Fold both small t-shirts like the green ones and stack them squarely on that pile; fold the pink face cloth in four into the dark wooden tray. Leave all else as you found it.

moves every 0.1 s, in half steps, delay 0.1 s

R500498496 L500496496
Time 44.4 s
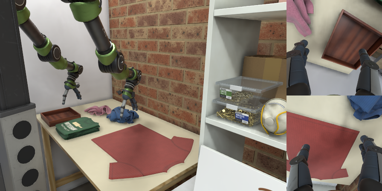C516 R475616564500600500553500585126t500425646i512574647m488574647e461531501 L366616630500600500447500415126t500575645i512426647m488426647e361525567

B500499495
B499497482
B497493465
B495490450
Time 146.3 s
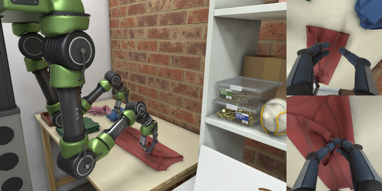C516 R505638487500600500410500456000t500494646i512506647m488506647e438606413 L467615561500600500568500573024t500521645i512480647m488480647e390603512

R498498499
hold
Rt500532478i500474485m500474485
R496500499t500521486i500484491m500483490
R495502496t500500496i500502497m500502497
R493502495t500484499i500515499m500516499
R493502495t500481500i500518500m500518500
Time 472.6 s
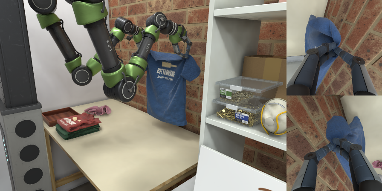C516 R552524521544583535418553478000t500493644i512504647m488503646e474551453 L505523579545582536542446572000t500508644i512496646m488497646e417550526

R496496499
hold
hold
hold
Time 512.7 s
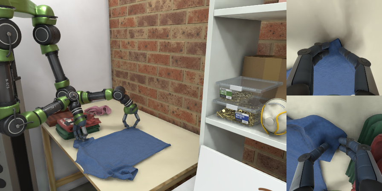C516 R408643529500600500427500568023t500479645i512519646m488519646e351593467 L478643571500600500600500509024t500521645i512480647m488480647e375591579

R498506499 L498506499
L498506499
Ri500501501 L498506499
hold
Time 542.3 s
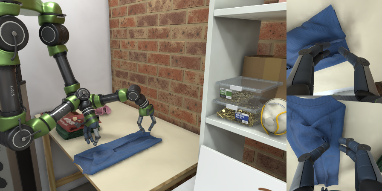C516 R433630497500600500427500568022t500480645i512519646m488519646e373593438 L503632537500600500598500521020t500519646i512482647m488482647e401590549

R503478497500498500500
L498488499
R498496499
hold
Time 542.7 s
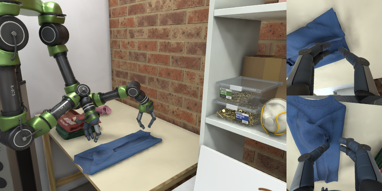C516 R434626496500600501426500567022t500480645i512519646m488519646e374593439 L502627537500600500598501521020t500519646i512482647m488482647e402590548

hold
L498498499
hold
R497500497500498500500t500498500i500502500m500502500 L486498497t500503500i500497500m500497500
R495498492500492500500 L463496491
R490498488500488500500 L440496484
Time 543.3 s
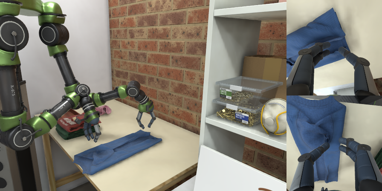C516 R434626496500600500425500566024t500479645i512520646m488520646e374593439 L501627537499600500598501521022t500520646i512481647m488481647e402590548

R487496483500484500500 L423496478
R484496479500482500500 L409494475
R485496477498480499500 L400494472500502500500
R484496475498478499500 L388494469
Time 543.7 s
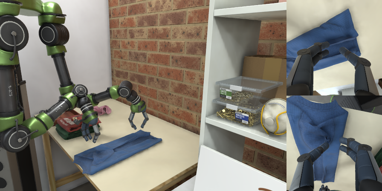C516 R432626494500600500420499561026t500478645i512521646m488521646e372593435 L491627534500600500598500521026t500522646i512479647m488479647e392592549

R483496472500476500500 L376494467
R481494472500474500500 L366492464500502500500
R479494469500472500500 L360492463
R479494469501472498500 L358492463502504501500
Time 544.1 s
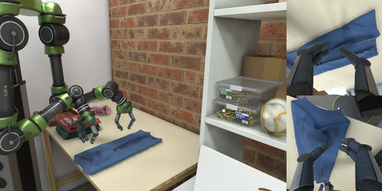C516 R429625489499600500412500548026t500478645i512521646m488521646e368592430 L469626528500600500598500520026t500522646i512479647m488479647e376593553

R479496469501472498500 L360492463
R481496472500474500500 L364492463
R482496474500474500500 L372494466499502502500
R484494475500476500500 L383494470
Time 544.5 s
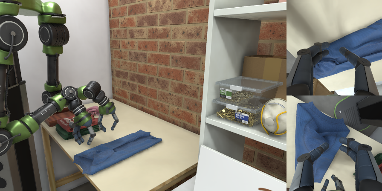C516 R426624484500600500406500534026t500478645i512521646m488521646e362590422 L447624522501600501598499518026t500522646i512479647m488479647e361591563

R485496477500480500500 L397496473
R487496478500482500500 L409496475
R488498481500484500500 L417496478499502502500
R490498486500486500500 L434496482
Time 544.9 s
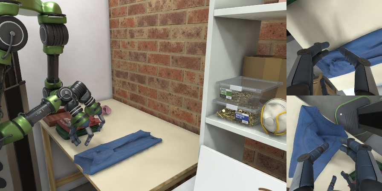C516 R424624480500600500403500522026t500478645i512521646m488521646e358588417 L430624517501600501598499518026t500522646i512479647m488479647e356588575

L459498489
hold
R499500497
hold
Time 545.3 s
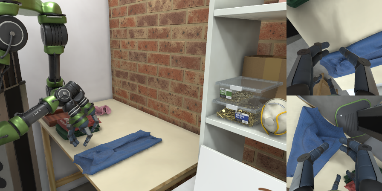C516 R423624479500600500402500518026t500478645i512521646m488521646e356587415 L423623515500600500599500517026t500522646i512479647m488479647e357587581

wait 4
L500500500
hold
hold
L500500500 B500498503
B500493511
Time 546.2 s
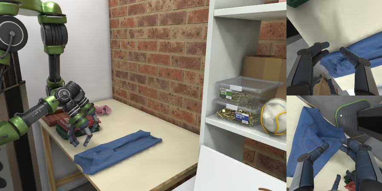C516 R423624478500600500402500518026t500478645i512521646m488521646e355587414 L423623515500600500599500517026t500522646i512479647m488479647e357587581

B501486522
B502478534
B502471544
B502464554
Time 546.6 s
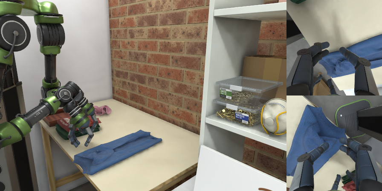C516 R424623478500600500401500511026t500478645i512521646m488521646e361587409 L422624515500600500597500523026t500522646i512479647m488479647e353587575

B503459562
B504456569
B505453573
B505451576
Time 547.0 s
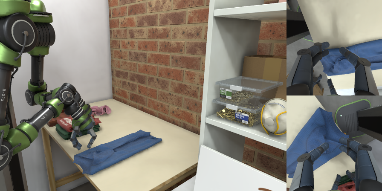C516 R429623472500600500400500490026t500478645i512521646m488521646e379587394 L420623508500600500590500543026t500522646i512479647m488479647e340587556

B505450577
B505451577
B505452574
B505455569
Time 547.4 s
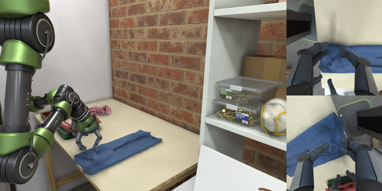C516 R437623468500600500405500467026t500478645i512521646m488521646e406587381 L419623500500600500578500563026t500522646i512479647m488479647e330587529

B504459563
B503465556
B502471547
B502477536
